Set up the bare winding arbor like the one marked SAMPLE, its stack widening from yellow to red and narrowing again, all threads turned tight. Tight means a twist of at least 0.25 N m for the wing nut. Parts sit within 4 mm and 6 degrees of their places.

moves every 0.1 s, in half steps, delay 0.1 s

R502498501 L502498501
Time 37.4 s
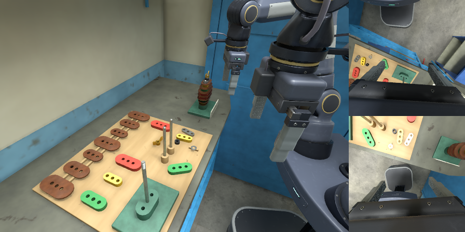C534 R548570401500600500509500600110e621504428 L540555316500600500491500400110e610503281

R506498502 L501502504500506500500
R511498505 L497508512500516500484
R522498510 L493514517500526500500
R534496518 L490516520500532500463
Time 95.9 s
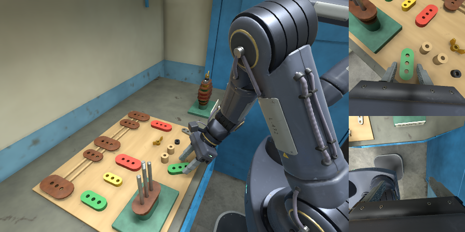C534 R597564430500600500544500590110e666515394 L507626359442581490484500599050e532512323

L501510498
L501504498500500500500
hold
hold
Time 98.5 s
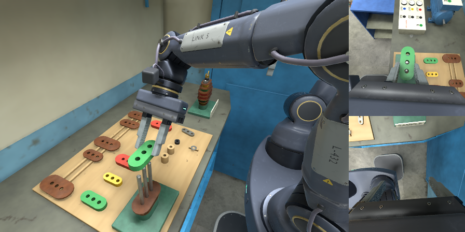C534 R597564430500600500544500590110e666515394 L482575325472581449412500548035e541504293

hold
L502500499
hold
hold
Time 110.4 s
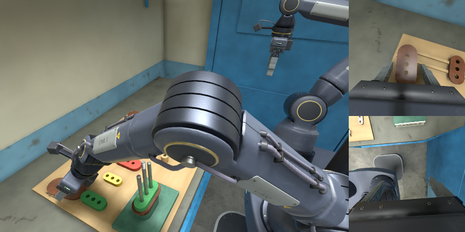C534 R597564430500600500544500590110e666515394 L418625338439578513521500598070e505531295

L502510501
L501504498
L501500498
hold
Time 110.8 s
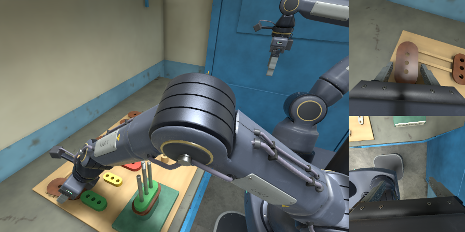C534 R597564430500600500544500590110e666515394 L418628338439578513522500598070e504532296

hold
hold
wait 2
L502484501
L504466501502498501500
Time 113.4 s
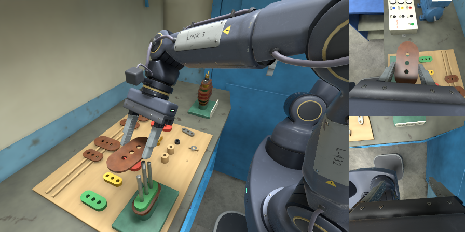C534 R597564430500600500544500590110e666515394 L478575325468583454418499557057e541504292

L513512498501484498500
hold
L501500498500498500500
hold
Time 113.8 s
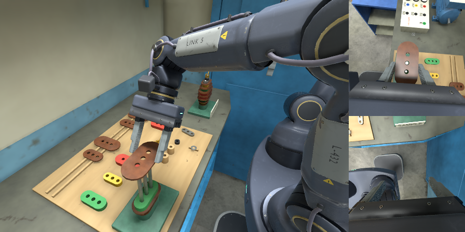C534 R597564430500600500544500590110e666515394 L482578324475583451411500545057e540504293

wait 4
L501500498
hold
hold
hold
L502500499
L502502499
L502508499
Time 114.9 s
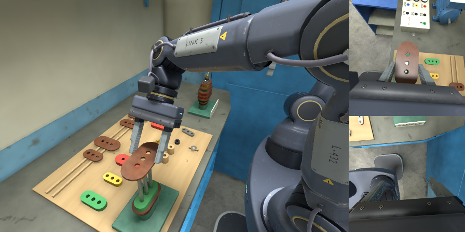C534 R597564430500600500544500590110e666515394 L482578324475583450411500545057e540504293

L501512498
L501510498
hold
hold
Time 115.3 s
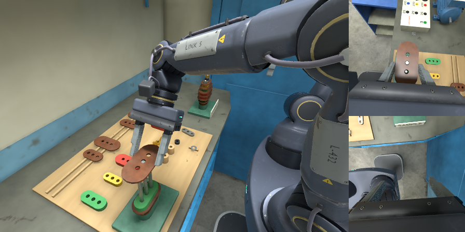C534 R597564430500600500544500590110e666515394 L482580324475583450411500545057e540504294

hold
L502510499
L502522499
L501530498
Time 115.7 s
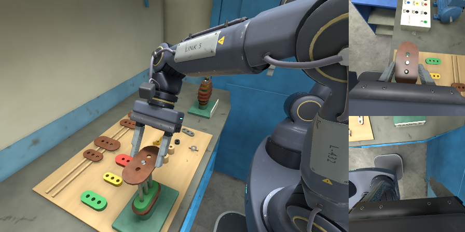C534 R597564430500600500544500590110e666515394 L482582324475583450411500545057e540505294

L500536500
L500558500
L502578501
L502588499
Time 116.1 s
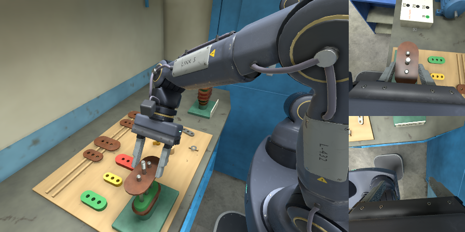C534 R597564430500600500544500590110e666515394 L482593324475583450410500545057e537506297

L502584499
L502558501
L502532501502500501514
L502514501
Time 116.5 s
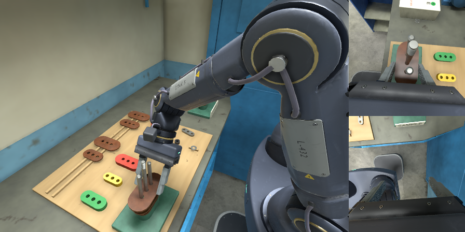C534 R597564430500600500544500590110e666515394 L482608324475583450410500545057e530509303

L502506499
hold
hold
hold
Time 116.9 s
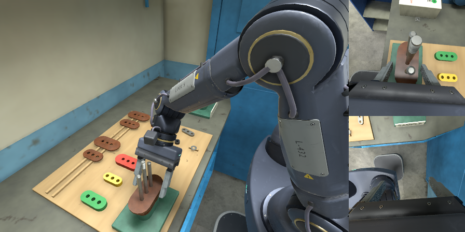C534 R597564430500600500544500590110e666515394 L482609324475583451411499545071e530510304

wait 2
L504486507500504500500
L509472519500510500500
L513460541500522500500
L516458561500532500496
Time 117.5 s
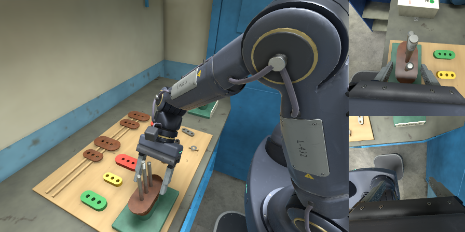C534 R597564430500600500544500590110e666515394 L483607326473583452412500548071e531509303

L515468577498538499500
L513482585498538501493
L509494586499538502500
L506502587501540502500
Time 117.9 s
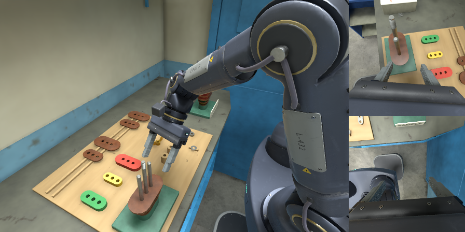C534 R597564430500600500544500590110e666515394 L486600342462583459427500568071e533508306

L507508585500540500497
L506512587500540500493
L503516584499538502500
L503518584501538502500
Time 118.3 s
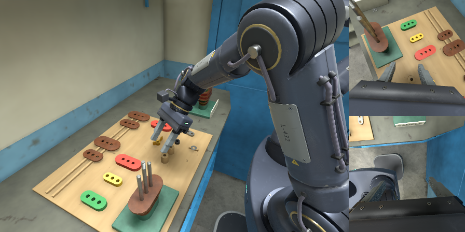C534 R597564430500600500544500590110e666515394 L487602361451583471450500587057e532510314

L503520584502538501500
L505522585502540501500
L503524582499538502500
L503524582501538502500
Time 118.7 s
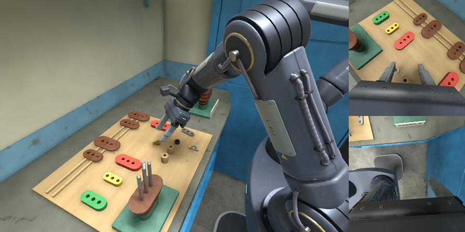C534 R597564430500600500544500590110e666515394 L487606379445582487477500597057e530514323

L503526582502538501500
L502526580502538501500
L502526580501538502500
L502526580501538502500
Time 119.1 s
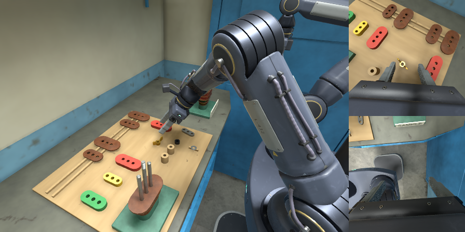C534 R597564430500600500544500590110e666515394 L487612398442582503505500600057e528519332

L505526578502538501500
L505526570502538501500
L502518552502534501500
L502512536502528501500
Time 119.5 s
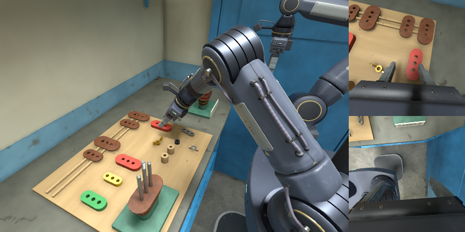C534 R597564430500600500544500590110e666515394 L488618415445581519533500595057e525526339

L502504515502516501500
hold
hold
hold
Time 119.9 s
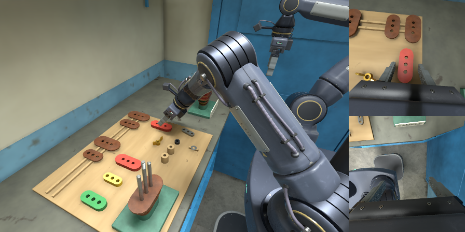C534 R597564430500600500544500590110e666515394 L488620420448581527545500589057e523528340

hold
hold
L499498496
hold
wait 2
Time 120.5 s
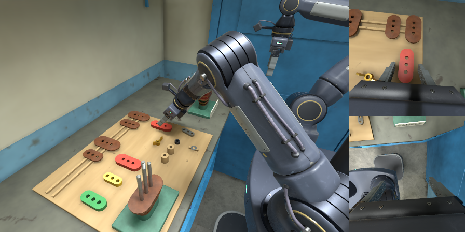C534 R597564430500600500544500590110e666515394 L488620420448581527545500589057e523528340

L501508496
L501518496e492512506
L503526497
L501528498
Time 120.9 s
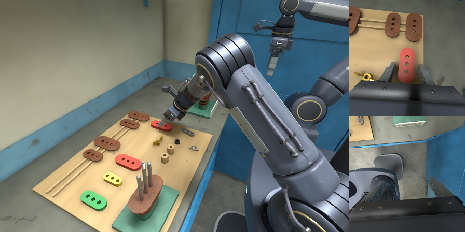C534 R597564430500600500544500590110e666515394 L488623419448581527545500589057e523529340

L502524499
L502518499500500500476
L501510498
hold
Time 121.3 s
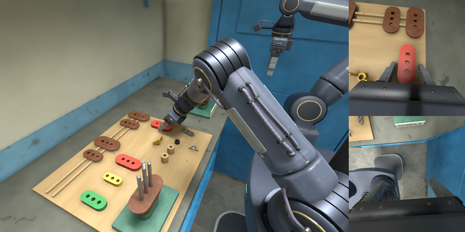C534 R597564430500600500544500590110e666515394 L488628419448581526545500589057e522531342

L501500496
hold
hold
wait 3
L501488496500496500500
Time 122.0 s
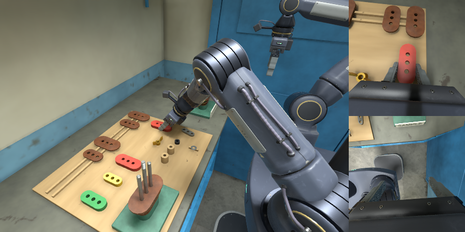C534 R597564430500600500544500590110e666515394 L488628419448581526545500589043e522531343

L501472490500490500500
L498450470500478500500
L497436447500468500500
L497428430500462500500
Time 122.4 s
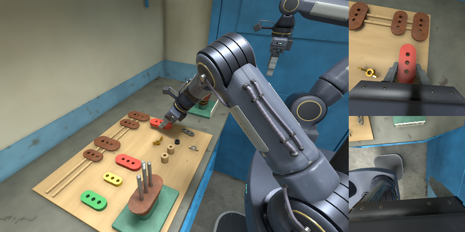C534 R597564430500600500544500590110e666515394 L488621415445581520534500594043e523529341

L497426424499460502500
L495426422499460502500
L494430419500462500500
L495432417498462499500
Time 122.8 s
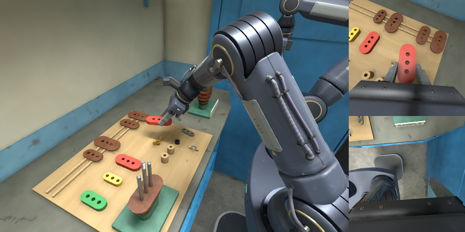C534 R597564430500600500544500590110e666515394 L487606400441581504507499600043e528519332

L493432415498460499500
L493434415500460500500
L494436413500460500500
L495440409498460499500
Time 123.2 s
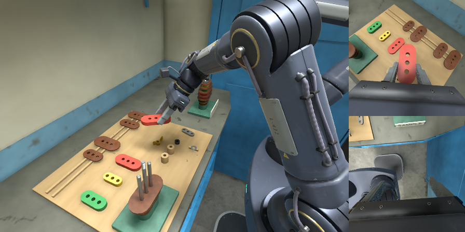C534 R597564430500600500544500590110e666515394 L485592382443581488478499598043e532512321

L495442409498460499500
L494444407500460500500
L492448404500462500500
L491454400498460499500
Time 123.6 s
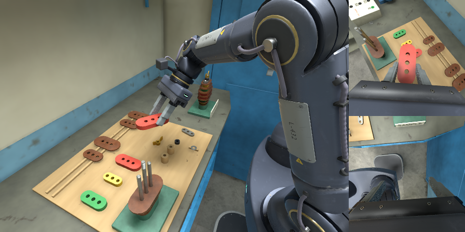C534 R597564430500600500544500590110e666515394 L485580363449581472451499587043e536507311

L491462400498460499500
L492470398499460502500
L495482395499460502500
L495498401500462500500
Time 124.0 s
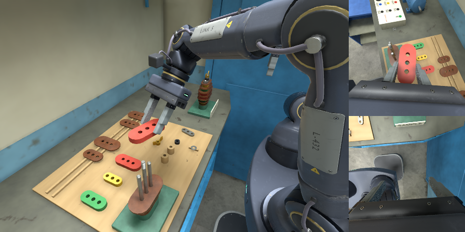C534 R597564430500600500544500590110e666515394 L483573342459581458428499570043e540504300

L494510411500462500500
L496516434498466499500
L497514460498472499500
L499508483500484500500
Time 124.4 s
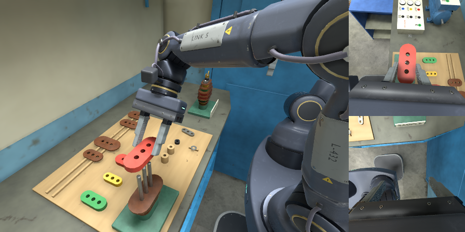C534 R597564430500600500544500590110e666515394 L482575325471581449413500549043e541504294

hold
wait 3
L502500501
hold
hold
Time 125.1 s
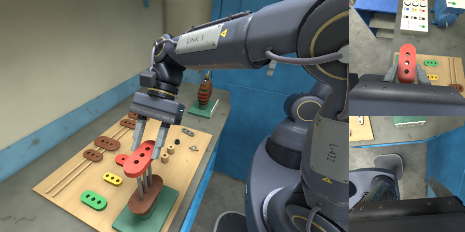C534 R597564430500600500544500590110e666515394 L482576324474581448411500545043e540504294

hold
L502502499500502500500
L502504499500504500500
L501510498
L501512498
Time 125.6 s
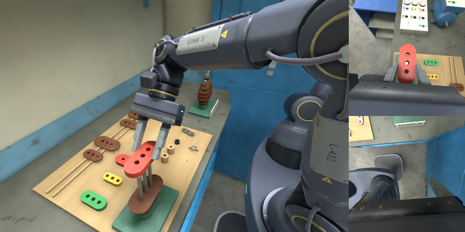C534 R597564430500600500544500590110e666515394 L482577325473581448411500546043e540504294

L501508498
hold
hold
hold
L502512499
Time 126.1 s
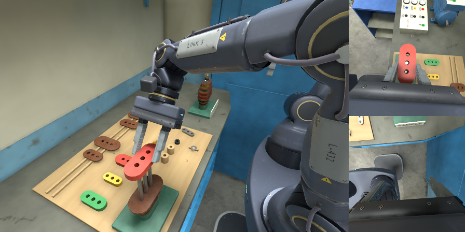C534 R597564430500600500544500590110e666515394 L482578324473581448411500546043e540504295

L502524499
L501532498
L500538500
L502556501
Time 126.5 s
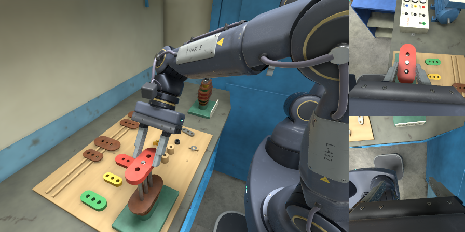C534 R597564430500600500544500590110e666515394 L482583324473581448411500546043e539505296

L502572499
L500582500
L500578500
L502558499
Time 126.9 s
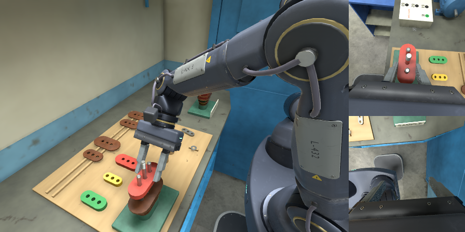C534 R597564430500600500544500590110e666515394 L482597324473581448411500546043e534507300

L502532499500500500514
L500512500
L500506500
hold
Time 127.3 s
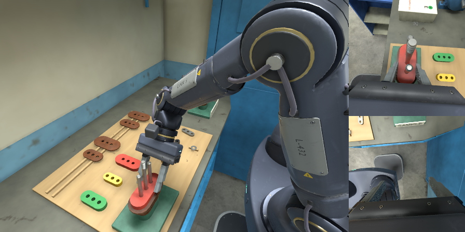C534 R597564430500600500544500590110e666515394 L482606324473581447411500546043e530509304

hold
hold
hold
hold
L507486506502504501500
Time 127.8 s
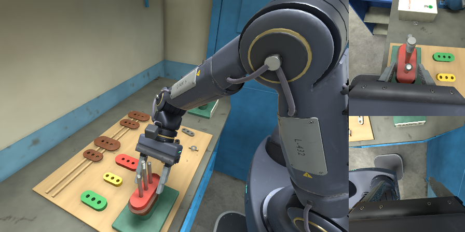C534 R597564430500600500544500590110e666515394 L482607324473581448411500546057e530509304

L512470518502510501500
L516452540502520499500
L515444563501528498503
L510452582501534498500
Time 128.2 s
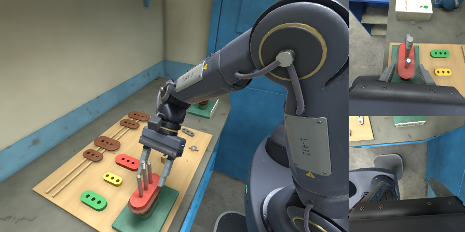C534 R597564430500600500544500590110e666515394 L483601329469581451415500553057e533508303

L500468594502536499506
L492484600502536499500
L486498600502534499500
L481510601502534499500
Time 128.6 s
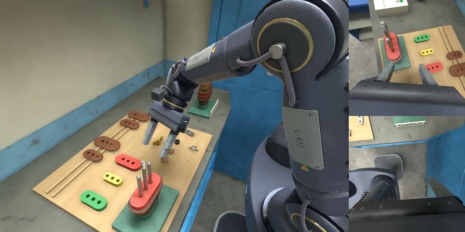C534 R597564430500600500544500590110e666515394 L484593348459582461432500573063e534508308

L479516596502534499505
L476522597502536499500
L472524596502536499500
L473528594501536498500
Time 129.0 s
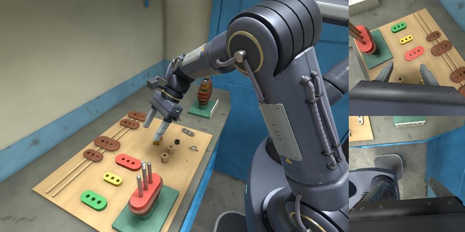C534 R597564430500600500544500590110e666515394 L479597370452583473452500588068e529513319

L472530592502536499500
L470532591502536499500
L470532589502536499503
L472534590502536499500
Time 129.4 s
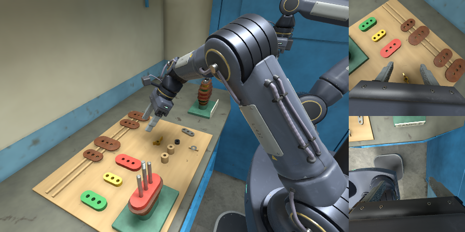C534 R597564430500600500544500590110e666515394 L473603390448584487477501597068e524521330

L470532591502536499500
L470530591501534498500
L470530591501534498500
L472530592502536499500
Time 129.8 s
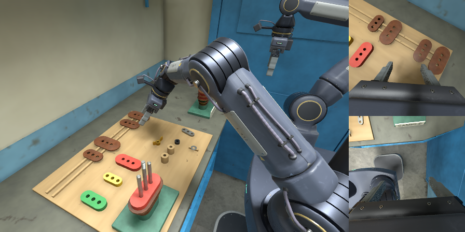C534 R597564430500600500544500590110e666515394 L466610410448585501502501600071e519532340

L472528592502536499500
L474522590501536498500
L476518585500536500500
L483510560502532501500
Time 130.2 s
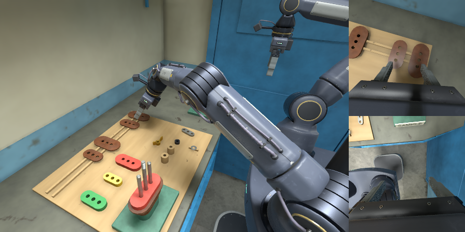C534 R597564430500600500544500590110e666515394 L460617430452587514528500596071e516548351

L490504537502526501500
L494498515502514501500
hold
hold
